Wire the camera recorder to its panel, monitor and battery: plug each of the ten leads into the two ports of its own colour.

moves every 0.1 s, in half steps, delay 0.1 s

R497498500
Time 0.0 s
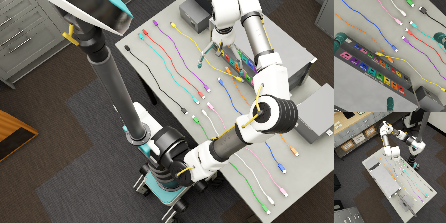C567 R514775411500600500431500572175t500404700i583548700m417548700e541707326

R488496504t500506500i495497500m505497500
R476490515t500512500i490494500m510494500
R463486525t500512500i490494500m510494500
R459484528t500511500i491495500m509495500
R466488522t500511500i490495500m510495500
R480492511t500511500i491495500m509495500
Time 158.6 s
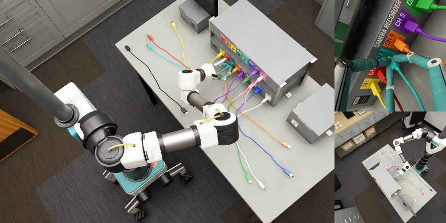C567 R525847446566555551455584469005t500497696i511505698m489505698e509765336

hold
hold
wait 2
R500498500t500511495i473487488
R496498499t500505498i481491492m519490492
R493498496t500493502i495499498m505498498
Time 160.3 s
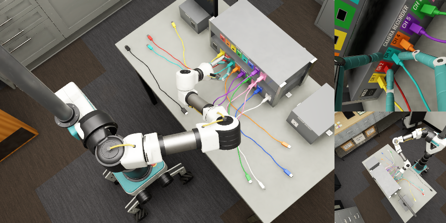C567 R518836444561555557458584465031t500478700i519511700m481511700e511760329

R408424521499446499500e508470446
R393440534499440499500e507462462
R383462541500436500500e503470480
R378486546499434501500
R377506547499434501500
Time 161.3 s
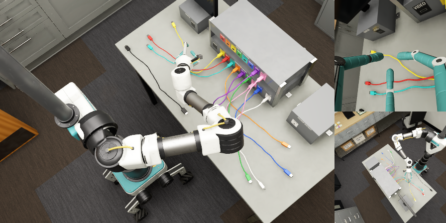C567 R466832463493557582504582443031t500478700i519511700m481511700e511755331

R380530553500434500500
R381520554499434499500
R386516553499436499500
R400520547499442499500
R418530537499450499500
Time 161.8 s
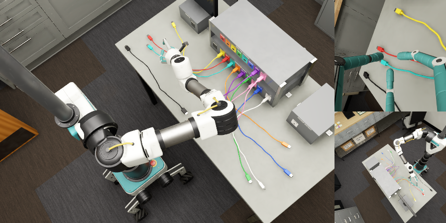C567 R439838473457558569531581451031t500478700i519511700m481511700e505757350

R446536523499462499500
R470536513500474500500
R487526504
hold
hold
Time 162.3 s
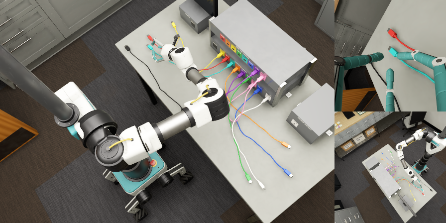C567 R432845476445558559540581457031t500478700i519511700m481511700e501762358

hold
hold
R484510513
R473524527499500499500
R456542544
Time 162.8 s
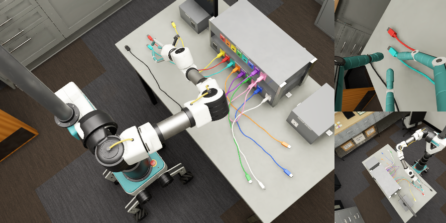C567 R430847478445558559540581457031t500478700i519511700m481511700e500763360

R451550552
R451550547
R463540537t500503500i496498500m503499500
R477526520t500504499i495497498m505498499
R489514509500500500500t500510497i488493496m512493496
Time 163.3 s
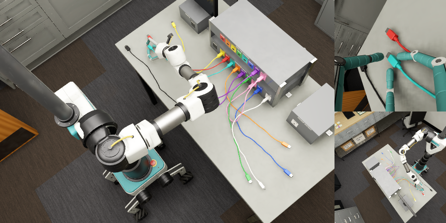C567 R422856487445559559540581457025t500481699i516509700m484510699e492772369

R496504501t500504500i496498500m503498500
Rt500502501i503502501m497501501
Rt500501501i503503501
Rt500504501
Rt500505498i491496498m509496498
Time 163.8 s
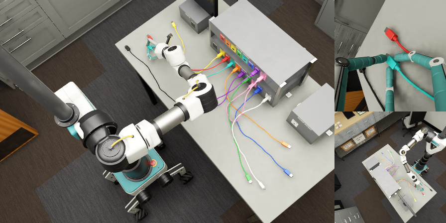C567 R421857487444559559540581457017t500488699i514507699m485507699e492773369

Rt500512495i481490493m520490493
Rt500519491i472484487m528485487
Ri473487488m527487488
Rt500513495i473488488
R497496500
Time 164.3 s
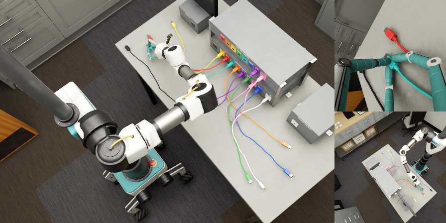C567 R421857487444559559540581457006t500495696i511503698m489504698e492773369

R499486499500504500500i473489488m527488488
R501470496500508500500i472489488
R511450489500518500500m527489488
R528436477500526500500
R554430457500538500500
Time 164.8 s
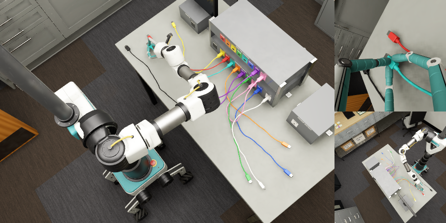C567 R425849485452559565535581452005t500495696i511504698m489504698e496767366

R576432440500546500500
R595438428501550499500
R604446423503552500500t500511496i471490487m528489488e551466395
R609450422501552501500e546472388
R609450422501552501500
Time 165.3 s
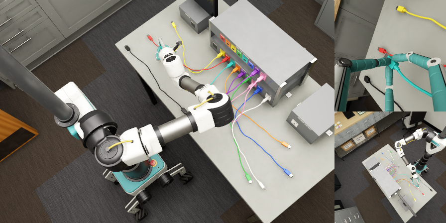C567 R449836470479558579514582444005t500496696i511504698m489504698e507757346

R609446422500550500500
R607444423501550499500
R607440426501550499500m529490487
R606440428500550500500
R606440428500550500500e508478415
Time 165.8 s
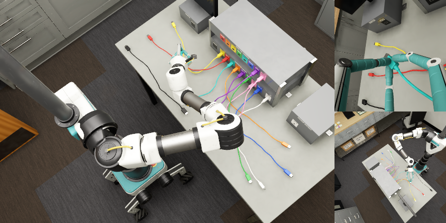C567 R475824453509557582492582443005t500496696i511504698m489504698e512749326

R606442428500550500500e505492415
R607444426500552497500t500510497i470490487
R609446428500552497500
R610450429501552499500m530491487
R612454430501552499500
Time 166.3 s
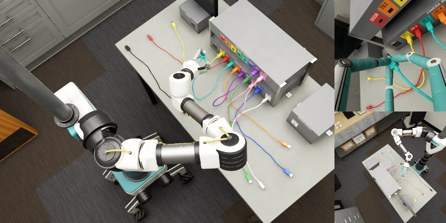C567 R499813438537557574474582450005t500496696i511504698m489504698e513745309

R614464433501554499500
R613476440500552497500e497486472
R605502460499548499500t500509497i469491486
R590522480499540499500
R566532498500530497500
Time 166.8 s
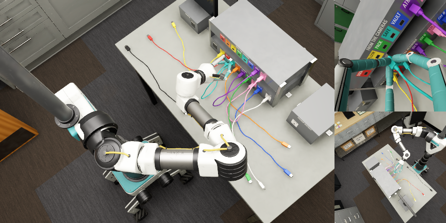C567 R524811426561556556458583462005t500496696i511505698m489505698e512743305

R542534508501520499500i470491487m530491487
R520522508
R506512506500504500500t500508497i470491486
hold
hold
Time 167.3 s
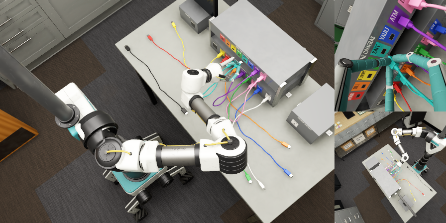C567 R531816427566556551455583467006t500496696i510505698m489505698e513746310

Ri469491486
hold
R501498504500500497500m530492487
R509498508501502496500
R511498511501502496500t500507497
R511498511
R509496508
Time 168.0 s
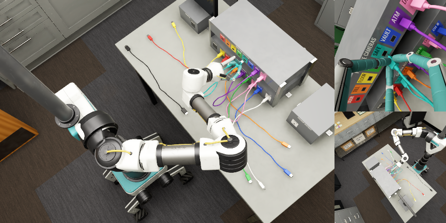C567 R533816428567554550457584467006t500496696i510505698m489505698e513747311

R506496508t500507498
R504498507
R504498507
R506498506
R507496507
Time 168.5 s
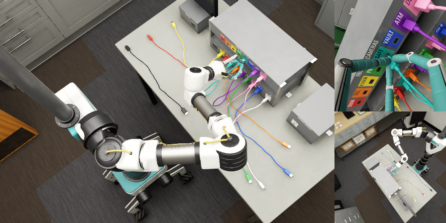C567 R535816429567554550457584467006t500496697i510505698m489505698e513747312

R509496508t500506498m531492487
R511496508
R511496508i469491486
R513496510
Ri468491486
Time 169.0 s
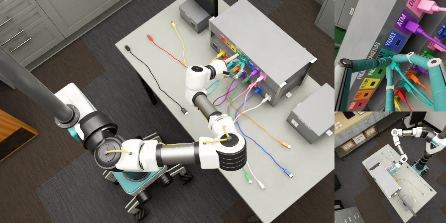C567 R536815431567554550457584467006t500497696i511506698m489506698e513747312

hold
Rt500504499
hold
hold
R499498501t500502499i483495494m516495494
R493498499t500500499i500500501m500500501
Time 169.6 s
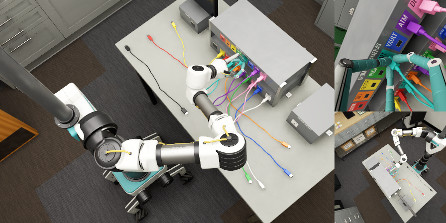C567 R537815431567554550457584467007t500496696i511506699m489506698e513747313

R490498496t500499500i501500500m499500500
R489498494t500499500i501501500m499501500
R489498494t500498500i501501499m499501499
R489494494t500497500i501502499m499502499
R489486494t500491501i504504500m496503500e499490490
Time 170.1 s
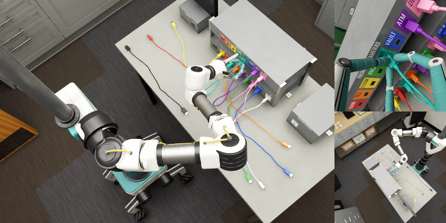C567 R535815430567554550457584467013t500492696i514508698m486508698e513747312

R487478493t500492502i503502501m497502501e500482492
R486468489499508499500t500490502i504503501m495503501e500482500
R482464482499516499500t500493502i502501501m498501501e501482507
R479458462500530500500t500495501e499478516
R479454439500542500500e499478516
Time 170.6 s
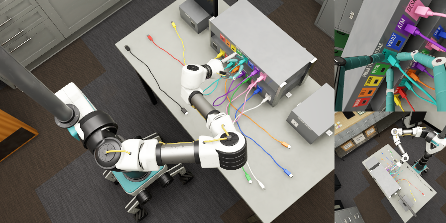C567 R533808424573554543453584473029t500480699i518511700m482510700e512743313

R479464408499556501500t500499500e497486520
R484482385499564501500t500499500e500498511
R491496373499568501500
R493512366499570501500
R497528364499570501500
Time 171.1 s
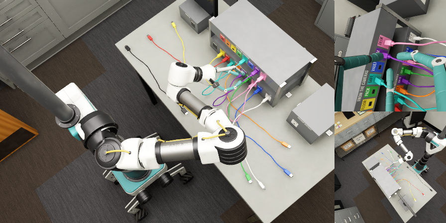C567 R531807397583555506445583497029t500479699i518511700m482510700e512742316

R498540366499570501500e500506497
R500552367499570501500e500484500
R500554367499568501500e496476499
R500560367499568501500e500488486
R502562367500568503500e500496475
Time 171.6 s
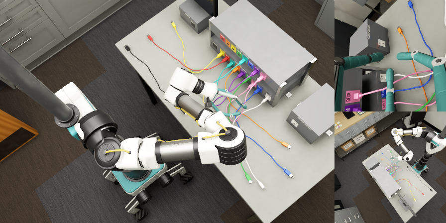C567 R531817368576556468448583522029t500479699i518511700m482510700e512742315

R504562368500568503500e503510460
R504560368500568503500e501522450
R504562368501566501500e500532438
R505566373501564501500e498536436
R505568390501558501500
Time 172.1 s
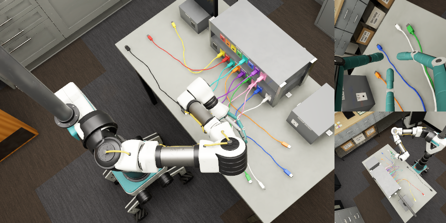C567 R531832337551558436464582545029t500479699i518511700m482510700e512746305

R504568414501552501500
R503558443501538501500
R500548469500526500500
R499530487500514500500
hold
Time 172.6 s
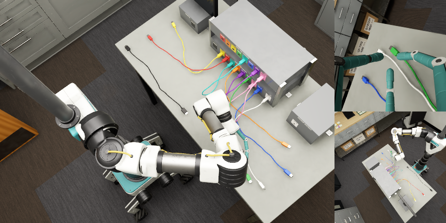C567 R531845324531558425477581554029t500479699i518511700m482510700e512753301

hold
hold
hold
R504508487
R511522469501498499500
R520540446
